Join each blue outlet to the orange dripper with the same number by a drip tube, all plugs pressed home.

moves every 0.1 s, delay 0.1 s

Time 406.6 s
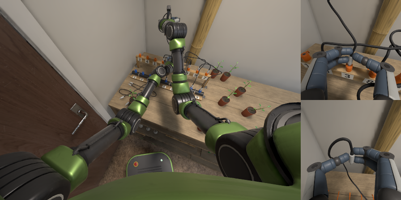C559 R532588445532521592595488470005t500489628i512511630m488512630e542626320 L542642424521524595598500479003t500512629i512495631m488489631e473628298

L500525500498500501500i500506497m500505498
L500524497t500496499i500505498m500504499
L500523497
hold
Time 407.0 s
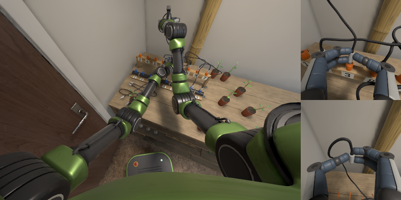C559 R532588445532521592595488470005t500489628i512511630m488512630e542626321 L542644425520524595598500479004t500512629i512493631m488489630e474627299

L500523498
hold
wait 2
L501527498497500501500
L501530498
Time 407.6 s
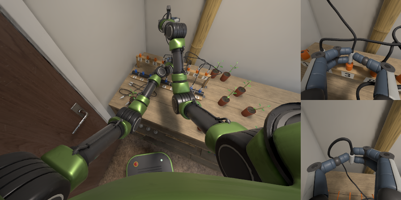C559 R532588445532521592595488470005t500489628i512511630m488512630e542626321 L542644425520524595598500479004t500512629i512493631m488489630e474627300

L501531498
L502532498496501501500
L501533497
L501534495t500495498i500507497m500505499
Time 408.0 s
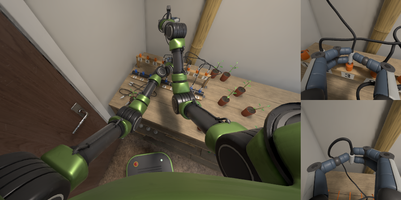C559 R532587446532521592595488470005t500489628i512511630m488512630e542626322 L542644426520524595598501479005t500512629i512493631m488488630e475626301

L501534495
L501534496t500494497m500506498
hold
Lt500493497i500508496m500507498
hold
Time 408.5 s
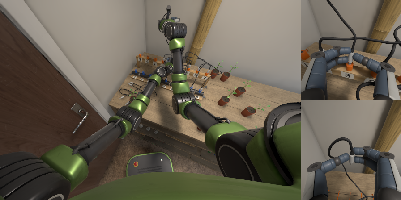C559 R532587446532521592595488470005t500489628i512511630m488512630e542626322 L542647426520525595598501479007t500513629i512491633m488487631e475626301

L501510498499500501500t500490495i500510495m500513495
hold
Lt500489494i500508495m500513495
hold
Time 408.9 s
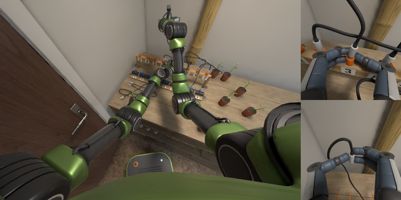C560 R532588445532521592595488470005t500489628i512511630m488512630e542626320 L542651424520528594598501478006t500513629i512495632m488485632e474626299

hold
L501505497498500496500t500488493i500509494m500514494
L500503497496500492500
L500501498494500489500t500487492i500509493m500515493
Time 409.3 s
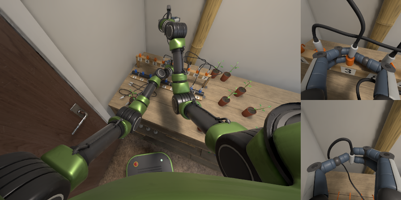C560 R532588445532521592595488470005t500489628i512511630m488512630e542626319 L542651424521528594598500478006t500513629i512496632m488485632e474626299

L499500498494500488500
L499500497t500486491i500508494
hold
Lt500486490m500516492
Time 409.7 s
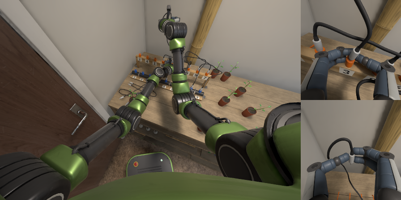C560 R532588444532521592595488470005t500489628i512511630m488512630e541626319 L542650424524532592597488479003t500512629i512501628m488485632e473625299

hold
Lt500485490i500505496m500517492
hold
Lt500486490i500504496
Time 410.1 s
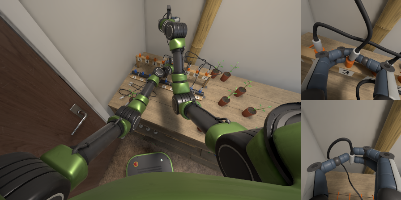C560 R532588444532521592595488470005t500489628i512511630m488512630e541626319 L542650424524532592597487479001t500512629i512502628m488485632e473625299

Lt500493494i500496499m500510494
Lt500504499i500485502m500500497
Lt500508501i500482503m500496498
Lt500508501i500481503m500496498
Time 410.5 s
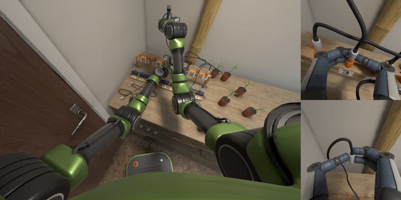C560 R532588444532521592595488470005t500489628i512511630m488512630e541626319 L542650424524531592597487479005t500513629i512497628m488485632e473626299

Lt500507500i500490501m500496498
Lt500503500m500497499
Lt500501500
Lt500499500m500498500
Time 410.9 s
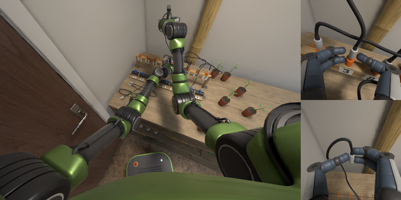C560 R532588444532521592595488470005t500489628i512511630m488512630e541626319 L542650424524531592597486479023t500521629i512481630m488481630e473626299

hold
Lm500498501
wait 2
L496486489503501502500m500499501
L494472482506503505500
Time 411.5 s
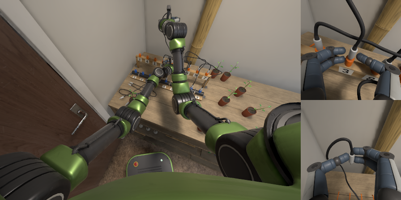C560 R532588444532521592595488470005t500489628i512511630m488512630e541626319 L542650424524531592597487479023t500520629i512481630m488480630e473626299

L495469486508503508500m500500501
L498478496508503508500m500501500
L501490504506502506500
L501497507
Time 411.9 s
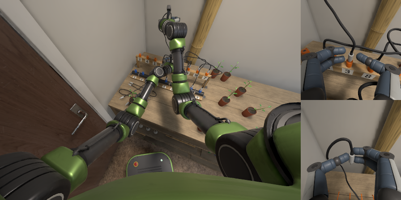C560 R532588444532521592595488470005t500489628i512511630m488512630e542626319 L541641420525526593597497475023t500520629i512481630m488480631e471630295

hold
hold
L499499499
hold
